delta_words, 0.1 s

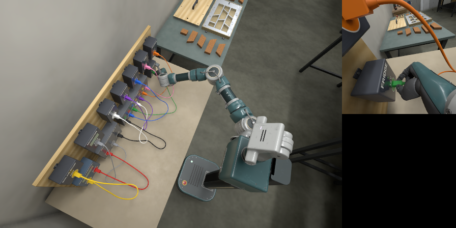R -26 1082 802, -63 68 37, 64 19 75, 0, tips 10 43 121, 15 64 127, 7 45 63, -10 43 56, -22 42 51. Base. Camera 1211, 8 91 40, 100 -9 0

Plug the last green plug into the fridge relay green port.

R left 13 near 4 ccw 1t511528484i512447466m500500500r500500500l500500500 B500500500
